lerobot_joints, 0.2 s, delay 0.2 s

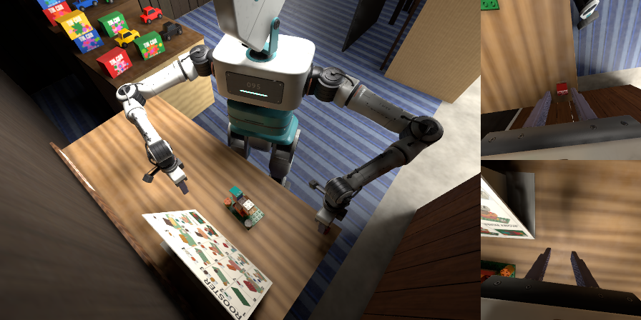R joints 74 48 -81 105 79 -89 83, 448 -220 84, 0 0 -100, -46 -89 0, 51. L joints 80 72 -96 114 73 -80 -68, 404 377 60, 5 13 -99, -92 39 0, 51. Torso joints 384. Base. Camera 749 195 938, -50 -22 -84, -34 94 -4
{"right_j1.pos": 73.6, "right_j2.pos": 48.0, "right_j3.pos": -81.0, "right_j4.pos": 104.9, "right_j5.pos": 78.5, "right_j6.pos": -89.5, "right_j7.pos": 83.4, "right_grip.pos": 40, "left_j1.pos": 80.4, "left_j2.pos": 71.5, "left_j3.pos": -96.4, "left_j4.pos": 113.8, "left_j5.pos": 73.0, "left_j6.pos": -80.2, "left_j7.pos": -67.7, "left_grip.pos": 40, "t1.pos": 383.9, "forward.pos": 0.0, "left.pos": 0.0, "turn_left.pos": 0.0}

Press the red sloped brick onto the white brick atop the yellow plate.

{"right_j1.pos": 73.5, "right_j2.pos": 47.9, "right_j3.pos": -81.1, "right_j4.pos": 104.8, "right_j5.pos": 78.5, "right_j6.pos": -89.5, "right_j7.pos": 83.4, "right_grip.pos": 40, "left_j1.pos": 80.0, "left_j2.pos": 72.3, "left_j3.pos": -96.4, "left_j4.pos": 113.8, "left_j5.pos": 72.4, "left_j6.pos": -79.9, "left_j7.pos": -68.0, "left_grip.pos": 40, "t1.pos": 383.8, "forward.pos": 0.0, "left.pos": 0.0, "turn_left.pos": 0.0}
